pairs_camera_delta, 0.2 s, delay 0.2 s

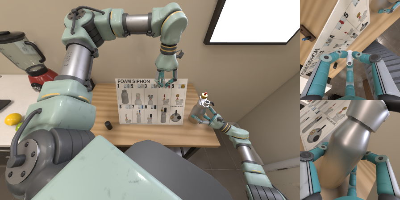R 317 71 657, -71 -53 46, 70 -51 50, 62, tips 0 -62 146, 17 21 142, -17 22 143. L 68 -80 488, 0 68 73, 94 26 -24, 11, tips 0 14 145, 13 -7 145, -11 -7 145. Base. Head 33 47. Camera 1426, 0 -68 -73

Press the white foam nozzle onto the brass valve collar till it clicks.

R: position x=+0 y=+3 z=+2 rotation rx=+0.1 ry=+0.3 rz=-0.2 grip=-15 thumb thumb_x=+0 thumb_y=+29 thumb_z=-2 index index_x=+1 index_y=-17 index_z=-3 middle middle_x=-3 middle_y=-18 middle_z=-2 | L: position x=+138 y=-18 z=-8 rotation rx=-0.1 ry=-0.3 rz=-1.1 grip=-11 thumb thumb_x=+0 thumb_y=-11 thumb_z=-6 index index_x=-15 index_y=+10 index_z=-10 middle middle_x=+15 middle_y=+7 middle_z=-9 | base forward=+0 left=+0 turn_left=+0.0
